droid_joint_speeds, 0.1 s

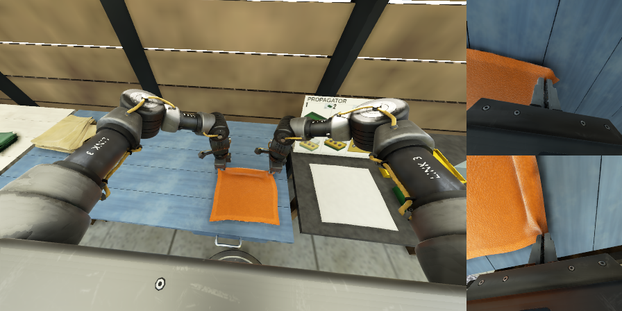R joints 85 12 -122 79 -56 -2 68, 562 -146 848, 6 0 -100, 100 1 6, 4. L joints 84 7 -119 76 -58 -3 71, 558 99 849, 7 0 -100, 100 1 7, 4. Torso joints 822. Base. Head 5 52. Camera 125 6 1511, 61 5 -79, 9 -100 0

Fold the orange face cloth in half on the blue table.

[0.11, 0.12, 0.05, 0.45, -0.09, -0.26, 0.25, 0.99, 0.10, 0.12, 0.08, 0.50, -0.09, -0.33, 0.34, 0.95, -0.001, 0.000, 0.000, 0.00, 0.00, 0.00]
